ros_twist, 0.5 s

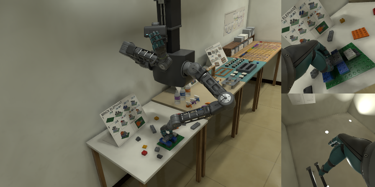R 396 159 1603, 11 -41 91, 63 73 25, 96, tips 15 -12 123, 21 106 124, 4 106 125, -13 107 122. L 323 173 824, -3 2 -100, 2 100 2, 27, tips 16 -22 125, 23 -65 125, 6 -65 125, -10 -43 56. Base. Camera 1350 999 1862, -62 -64 -44, -68 73 -11

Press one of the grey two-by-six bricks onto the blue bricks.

right_twist: {linear: {x: 0.000, y: 0.000, z: 0.000}, angular: {x: 0.00, y: 0.00, z: 0.00}}
right_gripper: {position: 0.096}
right_thumb: {thumb_x: 0.000, thumb_y: 0.000, thumb_z: 0.000}
right_index: {index_x: 0.000, index_y: 0.000, index_z: 0.000}
right_middle: {middle_x: 0.000, middle_y: 0.000, middle_z: 0.000}
right_ring: {ring_x: 0.000, ring_y: 0.000, ring_z: 0.000}
left_twist: {linear: {x: 0.021, y: -0.003, z: 0.067}, angular: {x: 0.00, y: 0.00, z: 0.07}}
left_gripper: {position: 0.054}
left_thumb: {thumb_x: 0.000, thumb_y: 0.022, thumb_z: 0.000}
left_index: {index_x: 0.000, index_y: -0.034, index_z: 0.001}
left_middle: {middle_x: 0.000, middle_y: -0.034, middle_z: 0.000}
left_ring: {ring_x: 0.000, ring_y: 0.002, ring_z: 0.010}
cmd_vel: {linear: {x: 0.000, y: 0.000}, angular: {z: 0.000}}
